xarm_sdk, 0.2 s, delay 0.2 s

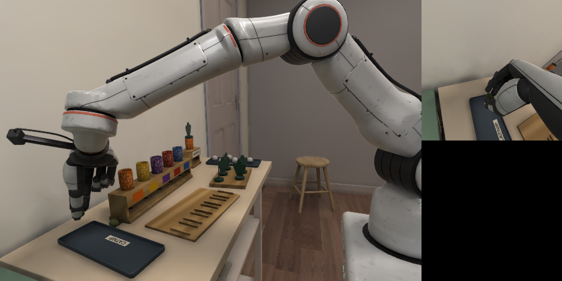R 772 274 844, 22 7 -97, 73 -68 11, 17, tips 21 45 176, 33 83 178, 9 84 178, -14 58 90, -30 56 82. Base. Camera 227 621 1103, 44 -88 -19, -90 -44 -4
arm.set_servo_cartesian([772.4, 274.2, 844.0, 173.4, -11.7, 48.3])
arm.set_gripper_position(107)
arm.move_thumb(21.5, 45.2, 176.0)
arm.move_index(33.2, 83.4, 177.5)
arm.move_middle(9.4, 83.7, 177.6)
arm.move_ring(-14.0, 57.7, 90.4)
arm.move_little(-30.0, 55.9, 81.8)
base.move(0.0, 0.0, 0.0)

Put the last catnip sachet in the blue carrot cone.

arm.set_servo_cartesian([756.2, 212.0, 919.5, 175.1, -9.4, 45.3])
arm.set_gripper_position(101)
arm.move_thumb(21.2, 45.3, 175.6)
arm.move_index(34.0, 83.5, 178.4)
arm.move_middle(9.4, 83.1, 177.4)
arm.move_ring(-14.1, 58.0, 90.2)
arm.move_little(-30.2, 56.4, 82.2)
